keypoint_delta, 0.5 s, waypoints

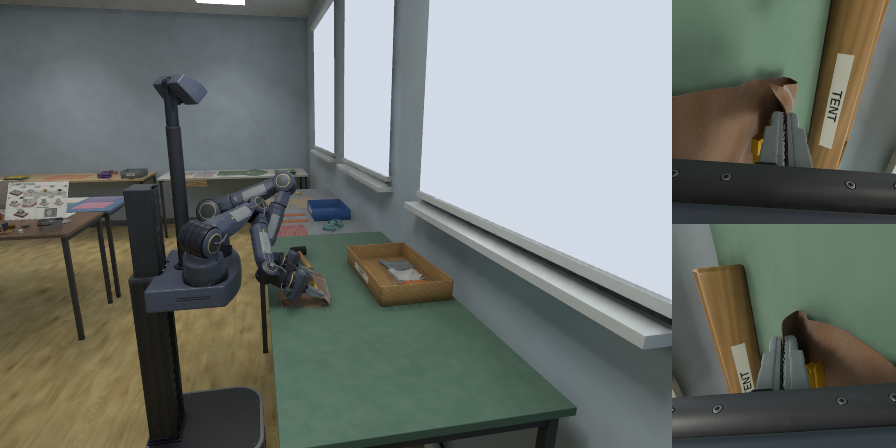R -60 647 1432, 86 47 18, -46 88 -10, 2. L -116 648 1664, 86 47 18, 46 -88 9, 2. Base. Camera 688, 0 25 97, 100 0 0

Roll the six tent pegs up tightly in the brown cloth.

R496508499500498500505490501 L494508499500498499505490500 B500500500
